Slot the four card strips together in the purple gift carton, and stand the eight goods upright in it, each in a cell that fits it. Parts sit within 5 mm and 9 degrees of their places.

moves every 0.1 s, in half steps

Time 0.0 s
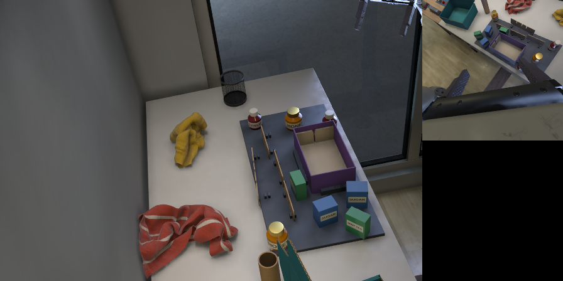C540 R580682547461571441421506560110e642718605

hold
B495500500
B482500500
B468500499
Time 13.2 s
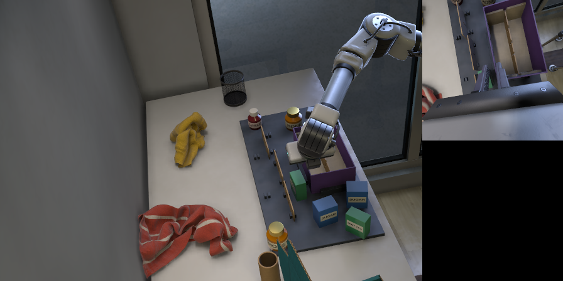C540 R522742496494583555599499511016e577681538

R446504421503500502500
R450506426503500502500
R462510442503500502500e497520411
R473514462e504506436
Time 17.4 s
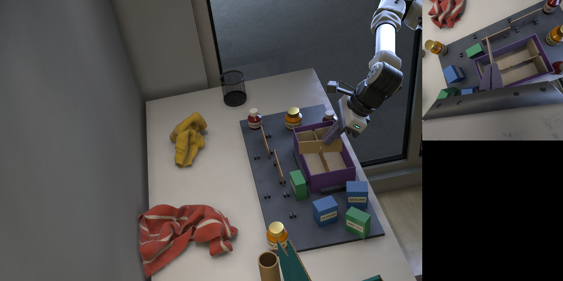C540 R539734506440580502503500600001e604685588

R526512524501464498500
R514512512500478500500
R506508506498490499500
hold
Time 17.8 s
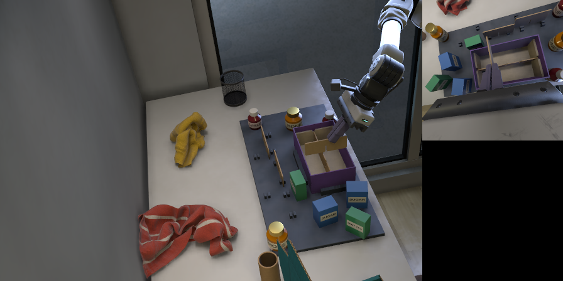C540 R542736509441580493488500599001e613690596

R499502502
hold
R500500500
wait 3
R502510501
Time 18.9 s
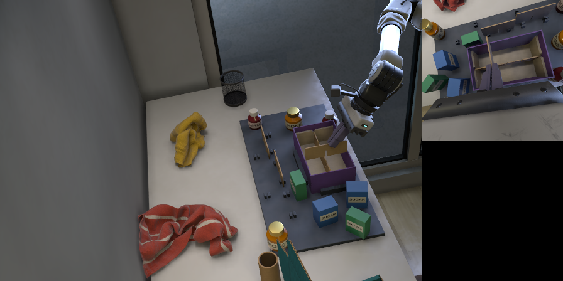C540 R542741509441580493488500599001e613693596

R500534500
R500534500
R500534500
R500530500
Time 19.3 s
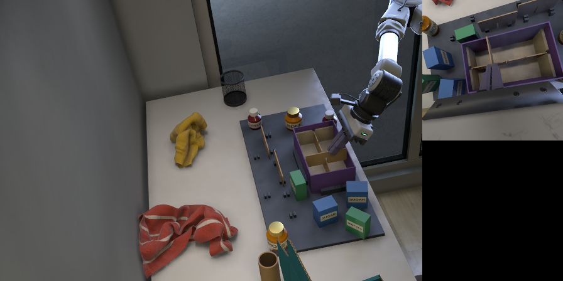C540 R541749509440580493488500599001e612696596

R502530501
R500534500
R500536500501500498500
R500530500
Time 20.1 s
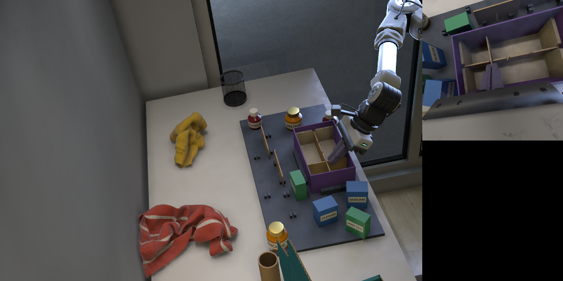C540 R542757509440580493488500599001e611701596

R500500500
hold
R500498500
hold
hold
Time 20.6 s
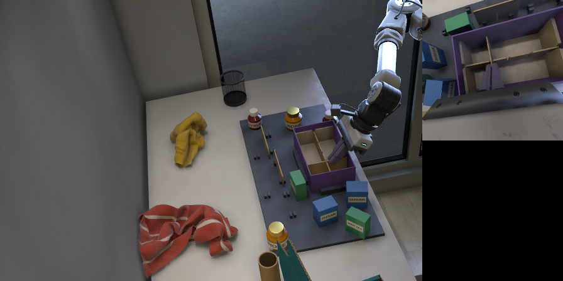C540 R542756509441580493488500599001e611701596

R502500501500500500510
R500500500500500500507
R500500500
hold
hold
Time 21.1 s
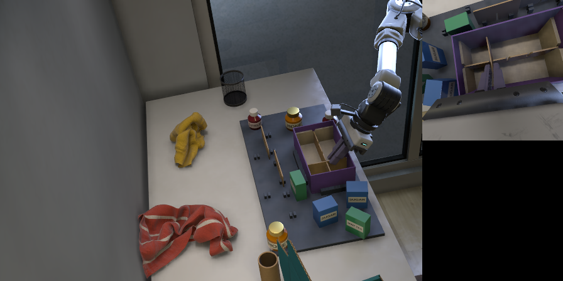C540 R542756509441580493488500599006e611701596

hold
hold
hold
R500488500
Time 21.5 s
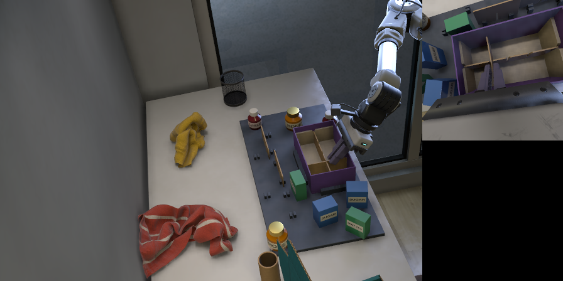C540 R542756509441580493488500599006e611701596

R499476502500504500500
R494464503500522500500e482470483
R486458504500538500509
R474462506500550500500
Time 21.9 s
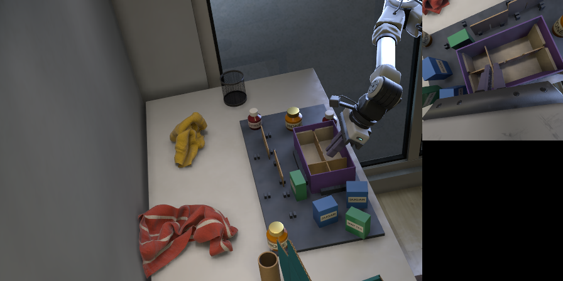C540 R540748510441580505508500600006e607695593

R461468512500556500500
R454476513500556500500
R451482514500556500500
R448488515500556500500
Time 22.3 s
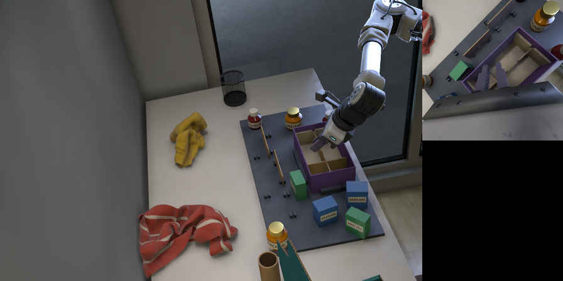C540 R530743513448581528549501587015e595692581

R448492515502556501500
R449496513502556501500e458482433
R449498513500556500500e463474431
R448498515500556500500e467482433
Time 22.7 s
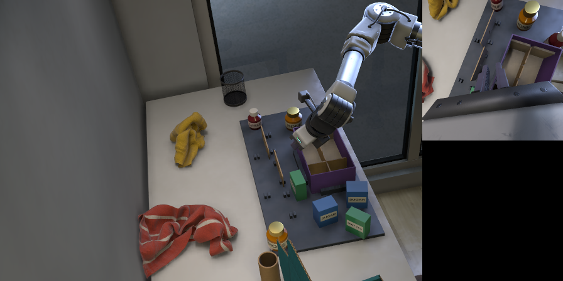C540 R518743516465581548581500559015e586688567

R448500515500556500500e468482427
R449504513500554500500e469492428
R452504512499552502500e471500429
R463508509499542502500e479500440
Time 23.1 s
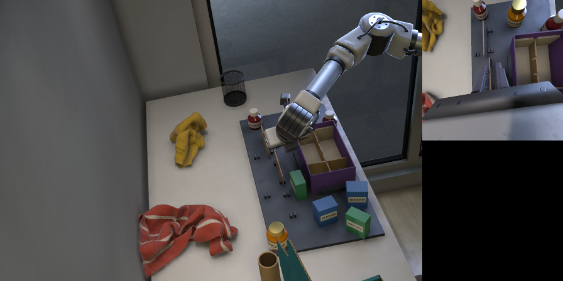C540 R508744519487581557598500522015e579687552

R474508506502528501500e486502455
R486506504502516501500
R495506502
R497504501500502500500
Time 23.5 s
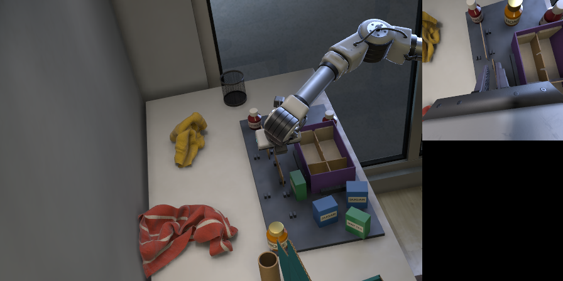C540 R505745519493581559599500511015e577688545

hold
hold
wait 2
R500508500
R500520500
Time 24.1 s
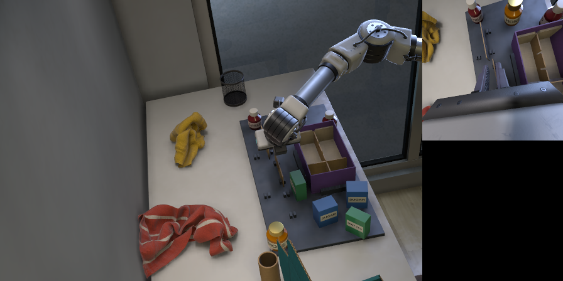C540 R505745519493581559599500511015e576688545

R498538499
R498550499
R500548500
R500534500499500502484
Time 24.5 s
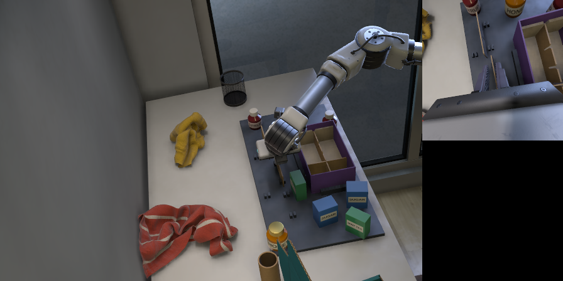C540 R505754519494581559599500511015e575693545

R500520500
hold
R500502500
hold
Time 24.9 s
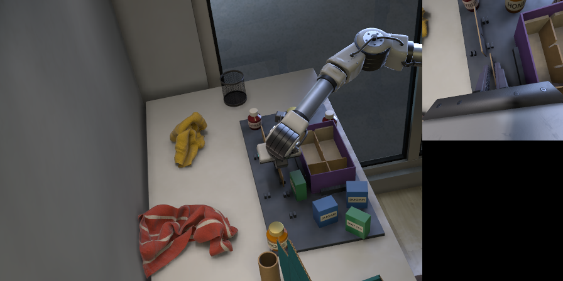C540 R505758519493581558599501511005e575694545

hold
hold
hold
hold
R500484500
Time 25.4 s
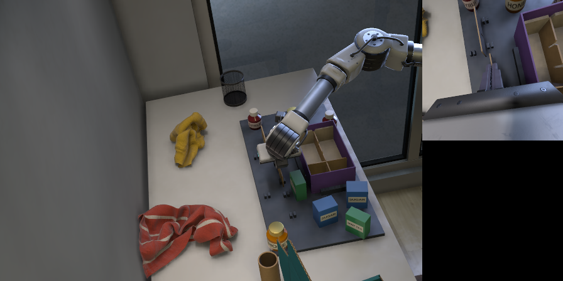C540 R505757519493581558599501511001e575694545

R500466500
R500438500500498500500
R500416500500490500500
R500414500500468500500
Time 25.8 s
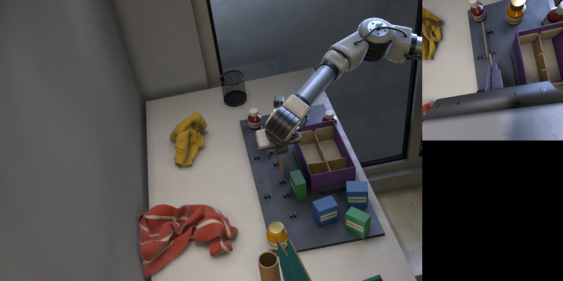C540 R505743519489581558598501518001e577687546

R502424501500450500500
R507430499500440500500
R515434497500438500500
R531446497500438500500e548474578
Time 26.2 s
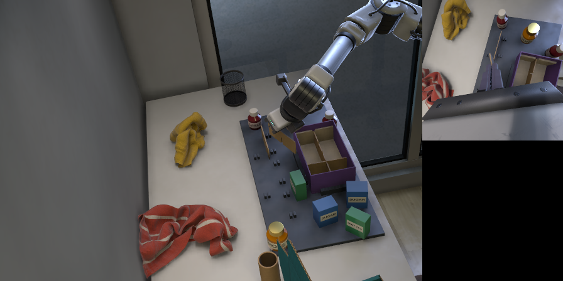C540 R507727519465581547581501559001e586675558

R548460497501438498500e548504589
R559478497501438498500e547530595
R565494495500440500500e550534590
R566506496500440500500
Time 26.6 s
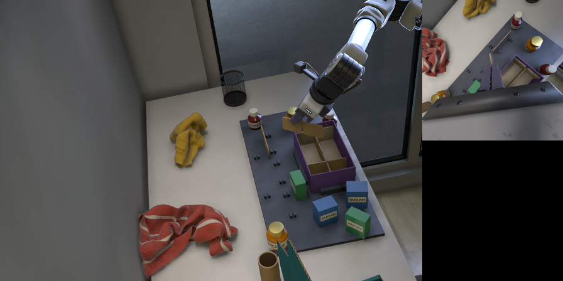C540 R521723518447580527545500589001e597678577

R565516495500438500500
R551536494498440499500
R535552495499442497500
R518550496501452498500
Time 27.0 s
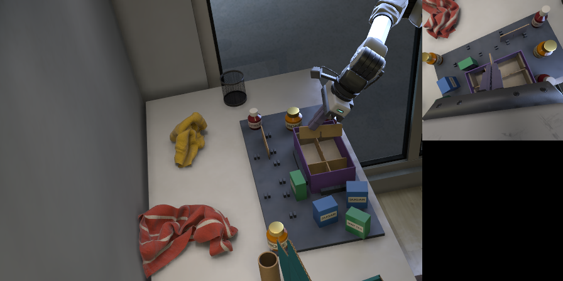C540 R530730517440580504507500600001e610687593

R508538498500466500500
R503526499498480499500
R500514500498490499500
R500506500
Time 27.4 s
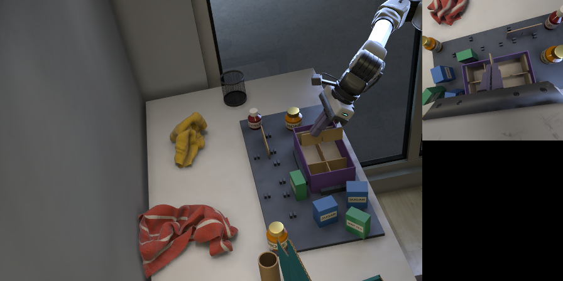C540 R531736516441580493489500599001e614693597

R500502500
hold
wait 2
R500510500
R501520503
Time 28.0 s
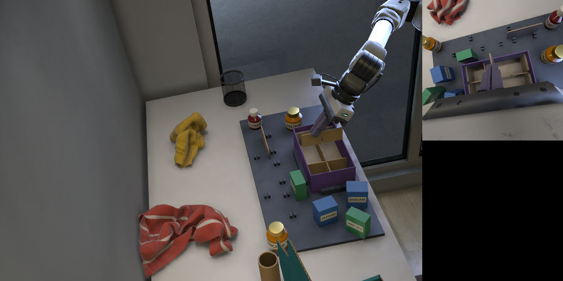C540 R531737516441580493489500599001e614693597

R499526502
R500528500
R500532500
R500534500
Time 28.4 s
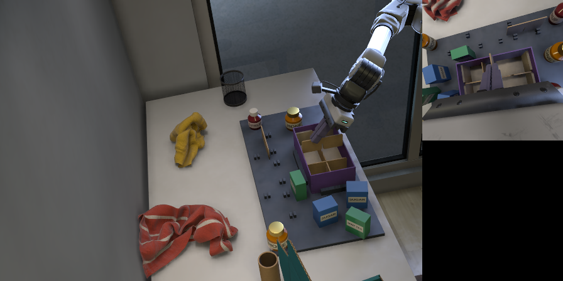C540 R531743517441580493489500599001e614697598

R500536500
R500534500
R500530500
R500528500
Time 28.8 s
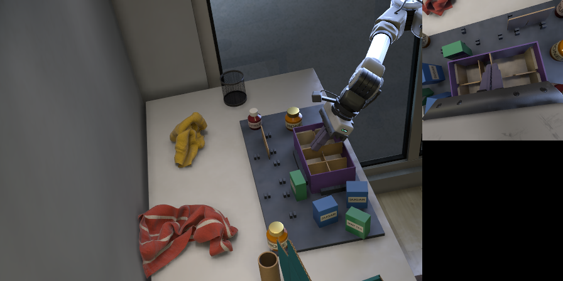C540 R531750517440580493489500599001e613701598

R500532500
R500532500
R500528500
R497520501
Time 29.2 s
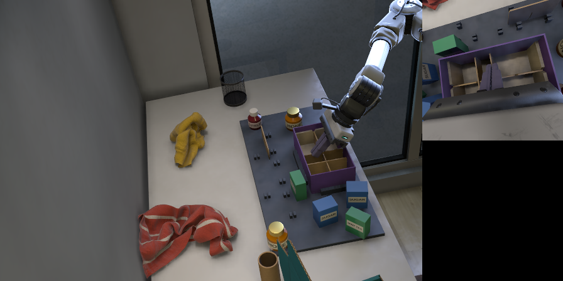C540 R531756517441580493489500599001e613704598

R497512501
hold
R500506500
R500502500
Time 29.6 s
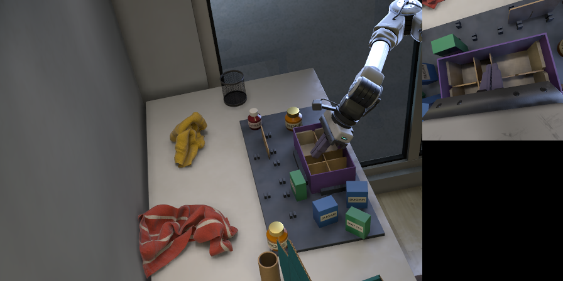C540 R531756517441580493489500599001e613704598

R500500500
hold
hold
R500500500500500500510
R500500500500500500507
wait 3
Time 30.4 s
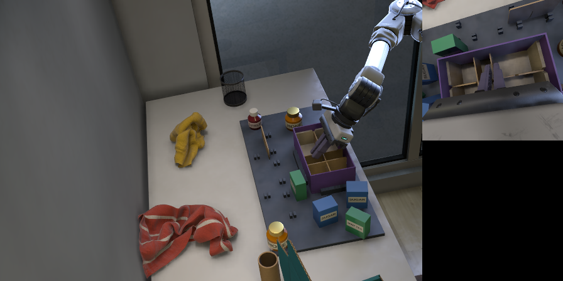C540 R531756517441580493489500599006e613704598

hold
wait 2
R500488500
R499472502500502500500
R496456507500514500500
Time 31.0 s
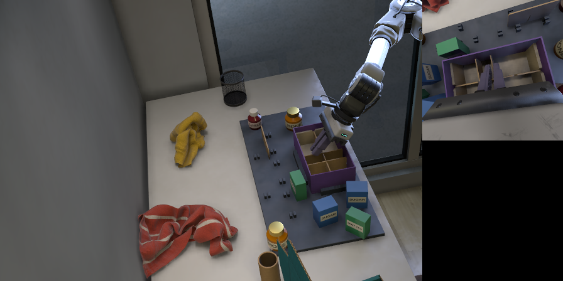C540 R531752517441580495491500600006e613703598

R488448514500528500509
R473454524500542500500
R462470536500554500500
R456482542500558500500
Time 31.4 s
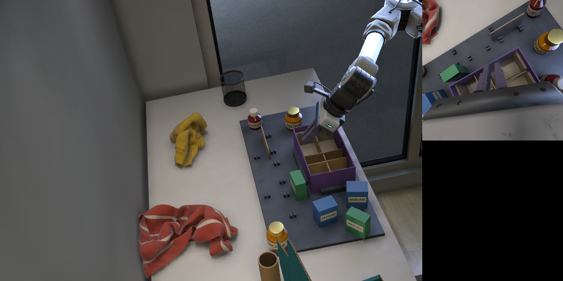C540 R525744523442581514525501597015e607697593

R452488544500560500500
R452492544500560500500
R454494545502558501500
R454496545502558501500
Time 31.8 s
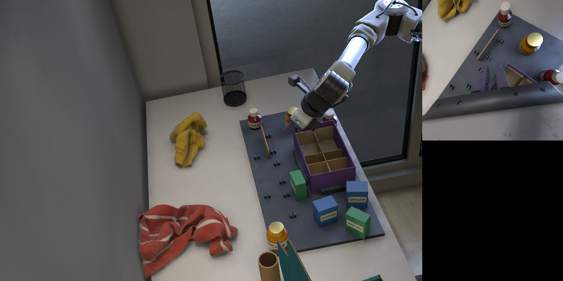C540 R514742533454581538564501576015e598694584

R452498544500558500500
R452500544500558500500
R453502542500558500500e457498442
R456504542500556500500e460482436
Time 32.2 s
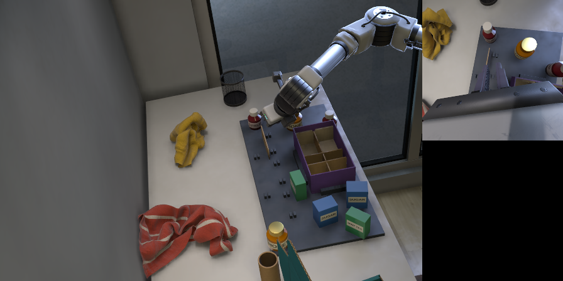C540 R504743543476581553591500541015e588694573

R457504540502554501500e465488436
R466506531502542501500
R477510521500530500500
R486510513500518500500
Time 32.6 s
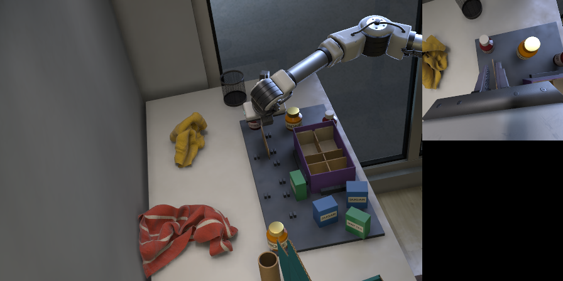C540 R498744549493581558599500513015e581694561

R494508506
hold
R500502500500500500500
R500500500
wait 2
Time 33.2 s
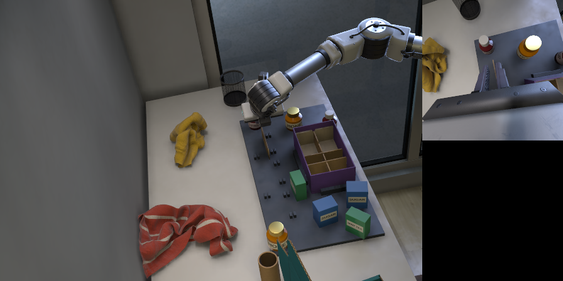C540 R498745550494581558599500511015e580695560

R500508500
R500522500
R500540500
R500550500
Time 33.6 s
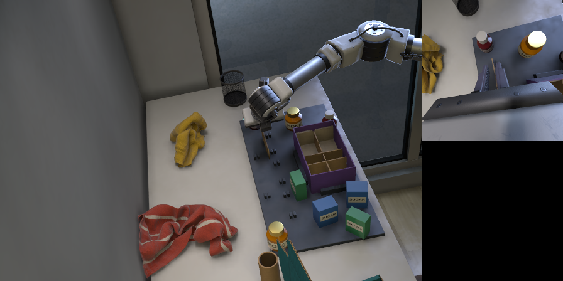C540 R498751550494581558599500511015e580697560

R498546499
R498534499499500502484
R500520500
hold
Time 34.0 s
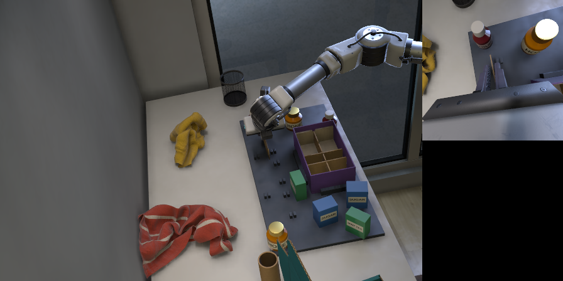C540 R498758550493581558599501511004e580701561

R500502500
hold
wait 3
R500488500
R500472500500498500500
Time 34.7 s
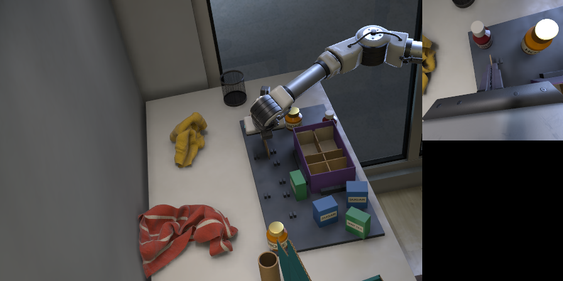C540 R498757550493581558599501511001e580701561

R501454498502484501500
R504446497500466500500
R511442492500454500500
R520442488500446500500
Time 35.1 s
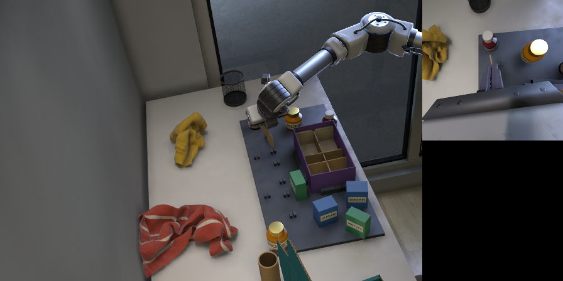C540 R499746549480581555594501533001e585693568

R531450481500442500500
R539458476501442498500
R543468472501444498500
R547478469500444500500
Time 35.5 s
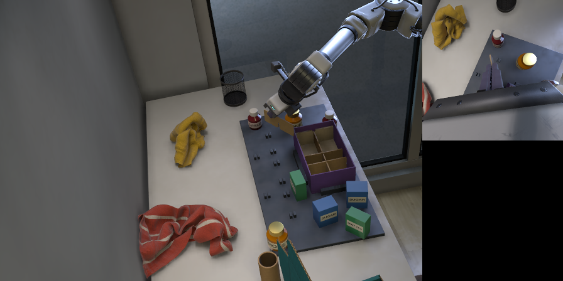C540 R506736543458580542572500570001e597686581

R551486467498442499500
R554492466498442499500
R554498466500442500500
R552500465500444500500
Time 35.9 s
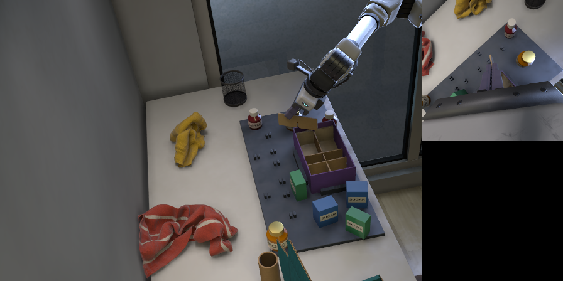C540 R516734537445580523540500592001e610686592

R551502467498444499500
R548506467499448497500
R537508475500458500500
R526510482500470500500
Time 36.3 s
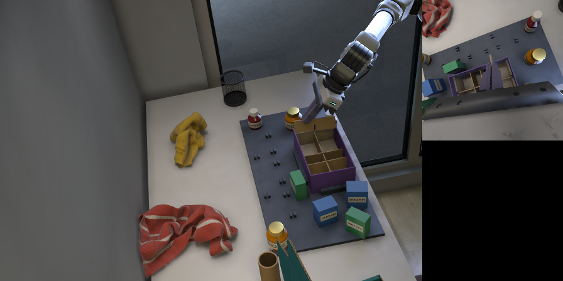C540 R528734529440580499498500600001e620690600

R514508492500484500500
R506506497498492499500
R501506498
hold
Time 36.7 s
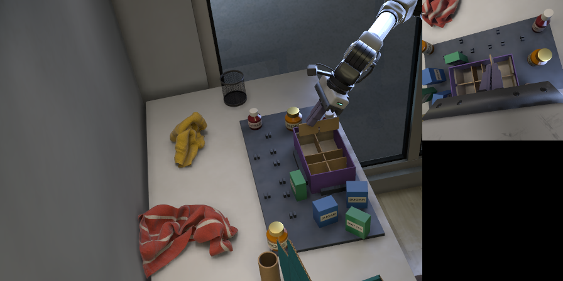C540 R530736528441580493489500599001e622692602

R500500500
hold
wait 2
R497504501
R496508500
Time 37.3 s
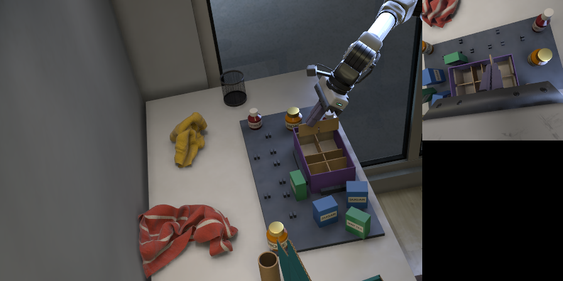C540 R530736528441580493489500599001e622692601

R496512500
R498516499
R500522500
R500528500
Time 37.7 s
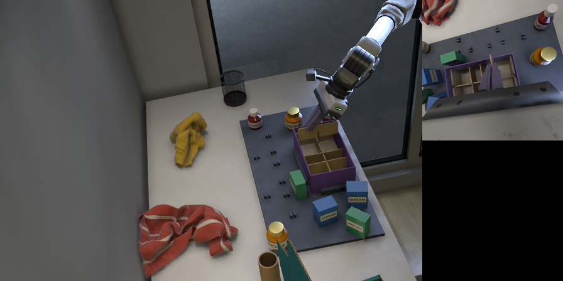C540 R529741528441580493489500599001e622694602

R500530500
R500532500
R500534500
R500534500
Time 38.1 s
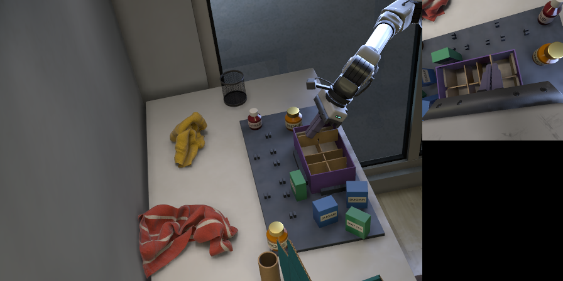C540 R529748528441580493489500599001e621698602

R500530500
R500528500
R500532500
R500534500
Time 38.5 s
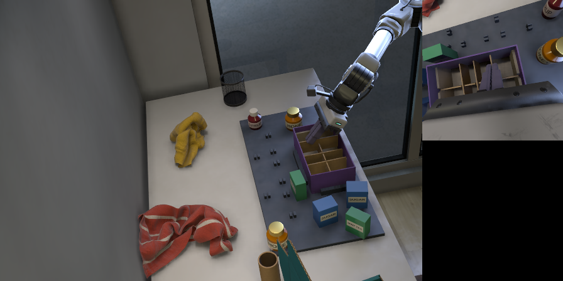C540 R529754528441580493489500599001e621701602

R498530499
R498522499
hold
hold
R500504500
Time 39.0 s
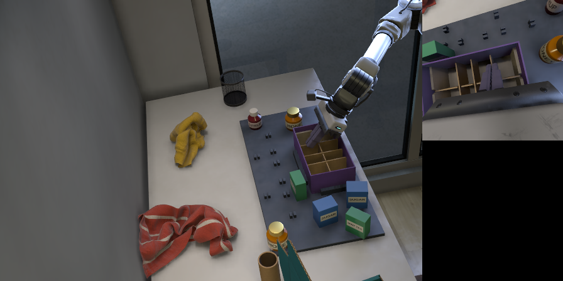C540 R529756528441581493489500599001e620703602

R500498500
hold
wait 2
R499500502500500500510
R500500500500500500507
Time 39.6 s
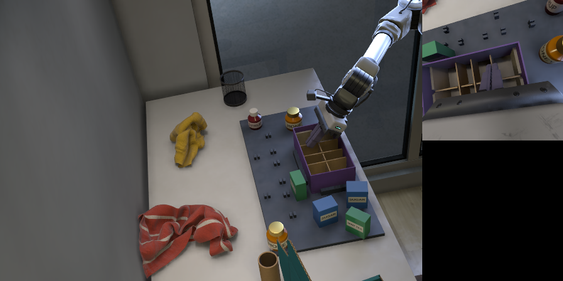C540 R529756528441580493489500599001e620703602

hold
hold
hold
hold
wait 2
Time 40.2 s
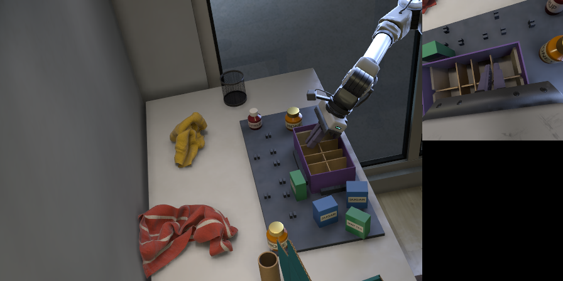C540 R529756527441580493489500599006e620703602

R500486500
R501470498
R509452484502504501500
R517442466500510500540
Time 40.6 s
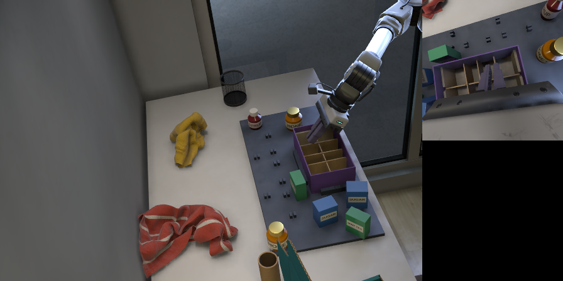C540 R530748525440580495491500600006e620700601

R529448441500512500540
R538462420499512502540
R541476411501514503540
R542488409502514501540
